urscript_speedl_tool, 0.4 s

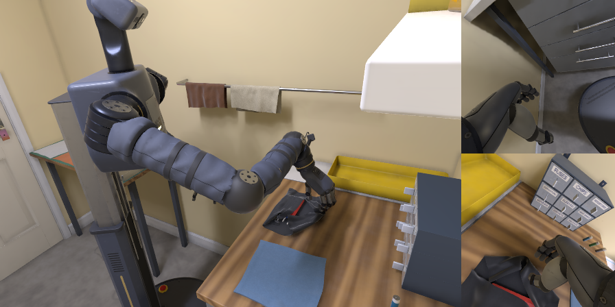R 242 557 743, -7 98 17, 81 16 -57, 35, tips 14 22 124, 21 72 125, 4 72 125, -13 73 122, -28 75 109. L -187 766 1083, -26 97 -2, -96 -26 -6, 85, tips 15 3 125, 21 -97 125, 4 -96 125, -13 -97 122, -27 -95 107. Base. Camera 768, -4 44 90, 100 8 0

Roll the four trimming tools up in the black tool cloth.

speedl(in_tool([-0.023, -0.040, -0.009, -0.12, 0.00, 0.08]), a=5) # right
rq_move(154) # right
set_thumb([0.000, 0.000, 0.000]) # right
set_index([0.000, 0.000, 0.000]) # right
set_middle([0.000, 0.000, 0.000]) # right
set_ring([0.000, 0.000, 0.000]) # right
set_little([0.000, 0.000, 0.000]) # right
speedl(in_tool([0.000, 0.000, 0.000, 0.00, 0.00, 0.00]), a=5) # left
rq_move(32) # left
set_thumb([0.000, 0.000, 0.000]) # left
set_index([0.000, 0.000, 0.000]) # left
set_middle([0.000, 0.000, 0.000]) # left
set_ring([0.000, 0.000, 0.000]) # left
set_little([0.000, 0.000, 0.000]) # left
set_base([0.000, 0.000, 0.000])
